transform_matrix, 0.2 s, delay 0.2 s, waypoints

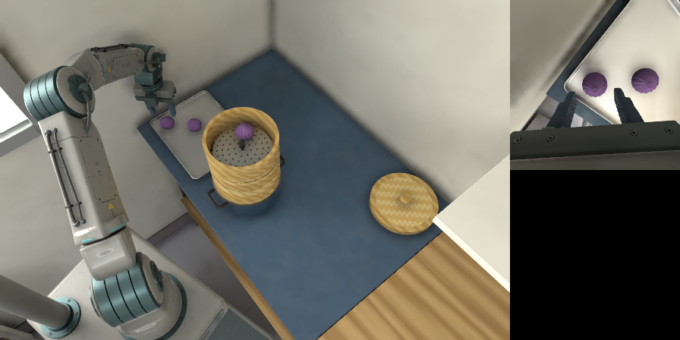R 510 393 70, 0 0 -100, 48 -88 0, 54. Camera 67 -350 1042, 38 34 -86, 59 -81 -5
matrix: 0.880 0.476 0.002 0.510 0.476 -0.880 -0.003 0.393 0.000 0.004 -1.000 0.070; gripper: 0.054

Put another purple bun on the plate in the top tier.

matrix: 0.880 0.475 0.008 0.510 0.476 -0.880 -0.006 0.393 0.004 0.009 -1.000 0.045
